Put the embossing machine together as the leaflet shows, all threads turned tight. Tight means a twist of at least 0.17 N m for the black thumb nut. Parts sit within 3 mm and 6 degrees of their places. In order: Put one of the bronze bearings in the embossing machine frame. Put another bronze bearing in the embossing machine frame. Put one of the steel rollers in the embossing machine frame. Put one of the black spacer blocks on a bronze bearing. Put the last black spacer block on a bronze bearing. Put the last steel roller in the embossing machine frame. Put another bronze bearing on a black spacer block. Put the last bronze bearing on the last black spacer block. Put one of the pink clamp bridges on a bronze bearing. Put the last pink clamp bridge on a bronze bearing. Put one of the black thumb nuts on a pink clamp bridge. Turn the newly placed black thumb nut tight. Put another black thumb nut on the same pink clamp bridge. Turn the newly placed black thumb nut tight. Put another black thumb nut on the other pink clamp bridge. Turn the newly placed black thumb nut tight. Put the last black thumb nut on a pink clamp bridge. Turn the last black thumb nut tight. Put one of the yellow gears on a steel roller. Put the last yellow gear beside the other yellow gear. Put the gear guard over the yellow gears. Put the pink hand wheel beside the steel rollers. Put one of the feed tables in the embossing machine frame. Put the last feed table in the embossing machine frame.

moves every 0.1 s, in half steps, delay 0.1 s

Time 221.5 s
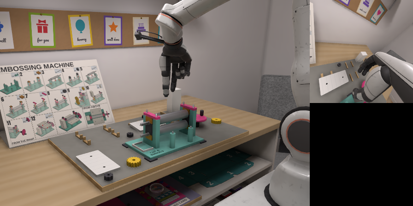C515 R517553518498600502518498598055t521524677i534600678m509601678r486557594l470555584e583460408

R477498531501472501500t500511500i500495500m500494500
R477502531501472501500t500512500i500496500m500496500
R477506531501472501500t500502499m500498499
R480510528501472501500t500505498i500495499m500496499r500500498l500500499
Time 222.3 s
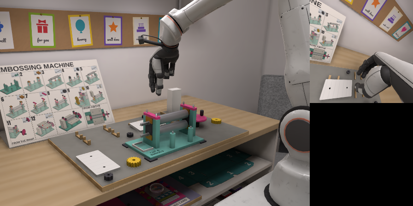C515 R506558531499600501475499597027t521541676i534589678m509589678r486557593l470555584e578463418

R484522524501472501500l500500501
R484526521501472501500
R485528520501472501500
R487528518501472501500
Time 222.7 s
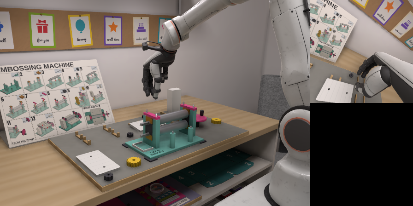C515 R502563536499600501454499589027t522542676i534590678m509590678r486557594l470556585e575465425

R487530518501472501500
R487530518503472503500
R488530517501472504500
R487530515500472503500
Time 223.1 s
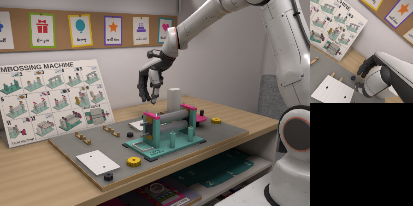C515 R498570540499600501436498577027t522542676i534590678m509590678r486557594l470556585e573469432

R488530517501472501500
R486530517501472501500
R487532515501472501500
R491536511499478501500
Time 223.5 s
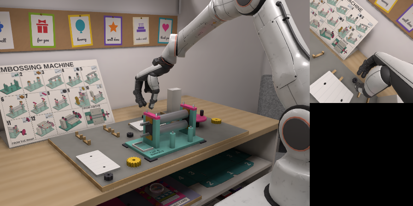C515 R495577544499600501421498561027t522542676i534590678m509590678r486557594l470556585e571474440

R494534508499484501500
R497520503
R500504500501498501500
hold
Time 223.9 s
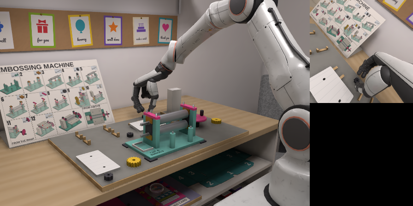C515 R494584545499600501415499553027t522542676i534590678m509590678r486557594l470556585e569479447

hold
R501512499
R501524499
R501524499
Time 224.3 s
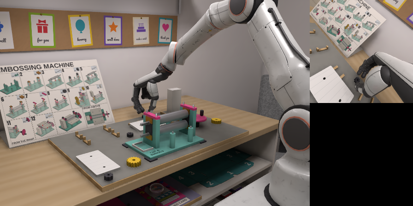C515 R494586545499600501415498553027t522542676i534590678m509590678r486557594l470556585e569479447

R501516499
R501508499
hold
hold
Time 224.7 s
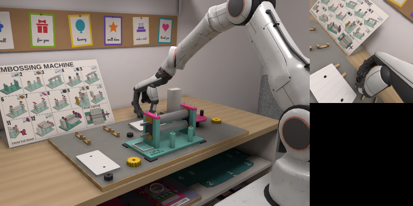C515 R494589545499600501415498553027t522542676i534590678m509590678r486557594l470556585e568480448

Rt500502500i500498500m500498500
Rt500505500i500496500m500496500
Ri500495500m500496500
Rt500504500i500495500m500496500
Rt500504500i500495500m500496500
Rt500499500i499500500m500495500
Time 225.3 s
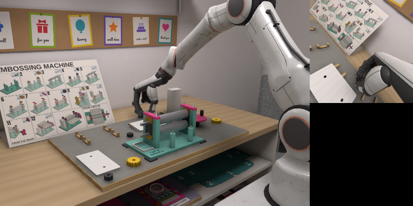C515 R494589545499600501415498553019t522546677i534586678m509586678r486557594l470556585e568480448

Rt500501500i500499500m499500500
Rt500505498i500497499m500499499r500500499l500500499
Rt500509498i500496499m500499499r500500496l501500496
Rt500507498
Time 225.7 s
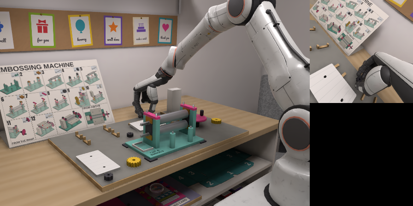C515 R494589545499600501415498553018t521546677i534585678m509585678r486557594l470556584e568480448

Ri499496499m500497499r500500496l501501496
Rt501506499r500500496l501501496
Rr500500496
Rt501507498r500501496l501501497
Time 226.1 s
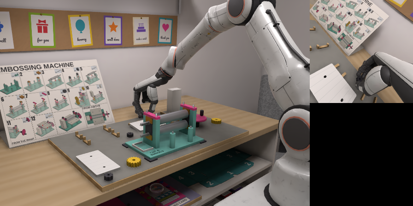C515 R494589545499600501415498553016t521547676i534584678m509585678r486557589l470556579e568480448

Rr500501496l500501497
R503496497r500501496l500501497
R503476494501496501500t501507498r500501496l500501497
R507452490501488501500i499496498m500496498l500501497
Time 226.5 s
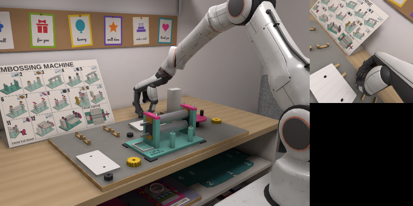C515 R494589545499600501415498553016t521548676i534584678m509585678r486558584l470558575e568480448

R519430479500474500500t501508498i499495498r499502498
R530422465499462499500r499502498l500501499
R536410460497454500500t502509498
R539408454497450500500r500502499
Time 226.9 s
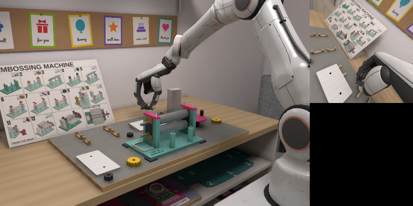C515 R498576541498600502407498536015t521548676i534584678m509584677r486559581l469559573e572476444

R546410447497448500500
R551416440496446498500
R558434430496446498500
R564454422496448498500
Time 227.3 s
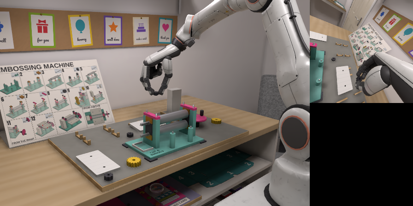C515 R507556530497600502400497498015t522548676i534584678m509584677r486561580l469559572e578472440

R571474415494446497500
R572490414494446497500
R571502415494448497500
R571506412496448496500
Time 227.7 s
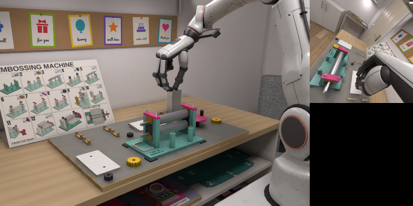C515 R522550512497600501409498459015t522548676i534584678m509584677r486561580l469559572e582467433

R568506418496452496500
R559508429494458494500
R541518450493470496500
R525524468494482497500
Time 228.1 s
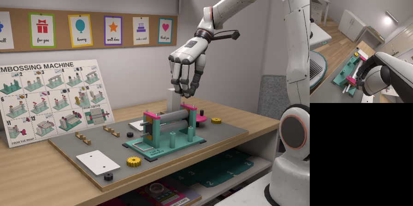C515 R536551495497600501429499429015t522548676i534584678m509584677r486561580l469559572e585464425

R513518485
hold
hold
hold
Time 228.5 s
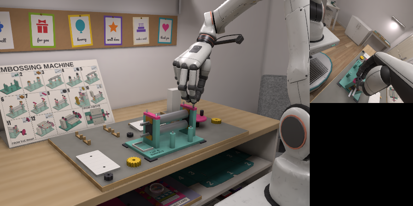C515 R539555491498600499435498424015t522548676i534584678m509584677r486561580l469559572e586464424

R500500497499500496500
R500502497497498491500
R499506499497498491500t500509498
R499506499
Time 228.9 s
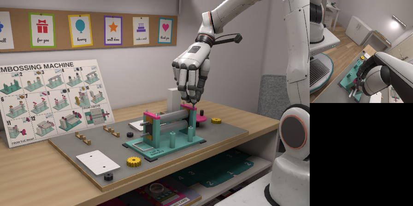C515 R539555491502600498435500424015t522548676i534584678m509584677r486561580l469559572e585464425

R501506499
R503508497
R501508499
R501508499
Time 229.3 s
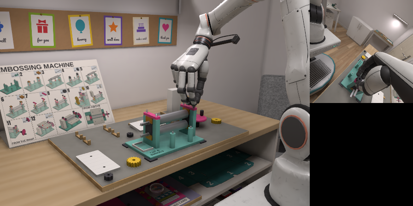C515 R539557491504600497436500424015t521548677i534584678m509584677r486561580l469559572e584464426

R501506499
hold
hold
R504500499501528504500t502515495i499493498m499494498
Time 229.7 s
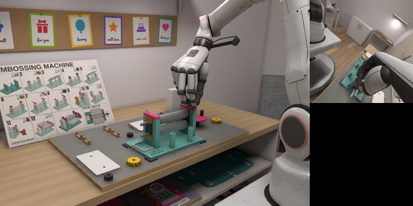C515 R539558491504600497435500424015t521548677i534584678m509584677r486561580l469559572e584465427

R507500499501554510500t502521493i498490497m499491497
R506500497503564509500t502521493
R503500497503560503500t502516495i498492497m500492497
R503498497501538501500t501505499i499497499m500497499
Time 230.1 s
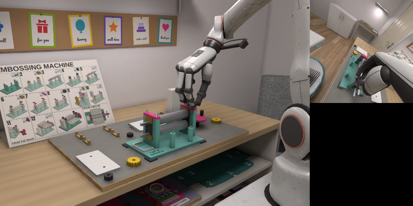C515 R540558491499600497412498453013t521549676i534583678m509584678r486561580l469559572e588462419

R504496499t500499500i500501500m500501500
R503498500t501498500i500502500
Rt501498500i500502500m500502499
R500500497t501497500i500502500m500502499
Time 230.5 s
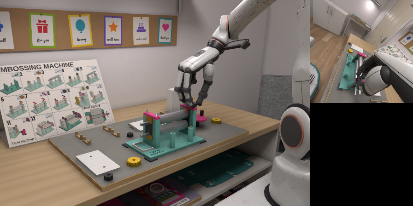C515 R540558491498600498407497463018t521547676i534586678m509586678r486561580l469559572e590460414

R497502497t500494500i500506500m500505500r500499502l500499502
R494502497t500489500i500512500m500512500r500500505l500500504
R494500497t500489500i500512500m500511500r500499506l500499505
R496500496r500499504l501497508
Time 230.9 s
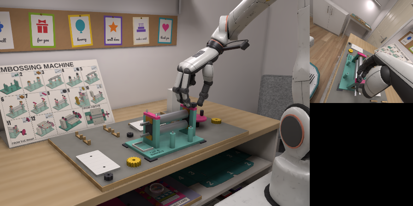C515 R539559490498600498407497463035t521539676i534595678m509595677r486560583l468559575e590460414

R496500496r500496506
R493500496i499500500r500498507l501499503
R493498496r500498506l501500503
R493498496
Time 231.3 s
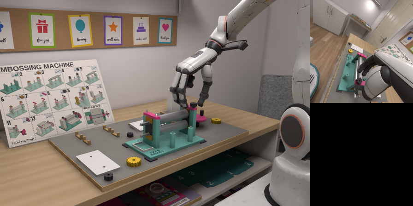C515 R538559490498600498407497463044t521534676i534600678m509599677r486557591l469556582e590460413

R493498496r500500502
R492500486l500499501
R492500477
R485498473
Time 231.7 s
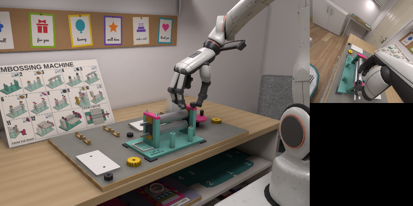C515 R536559488498600498407498463047t520531677i533599678m509599677r486557594l469556584e590460412

R478498477
R472500485t501508500
R470500495t499512499l501500500
R474498508t496513499
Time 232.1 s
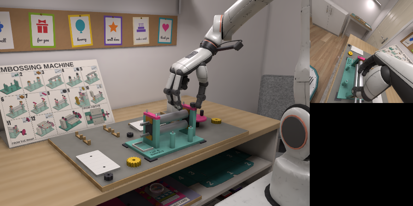C515 R532559484499600498407498464052t527526678i533599678m509599677r486557594l469555584e590460409

R478498521t493512498
R488498528t489508498
R501500530t488501499
R515502524t491495501
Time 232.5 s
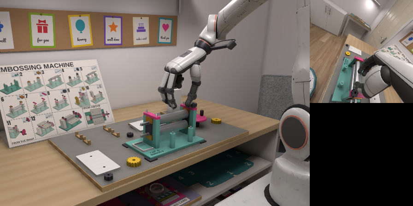C515 R528558487498600498407498464034t523544675i533599678m509599677r486557594l470555584e588460412

R524500519t494492502
R528502506t498488502
R530502494t501487502
R524504482t505487502
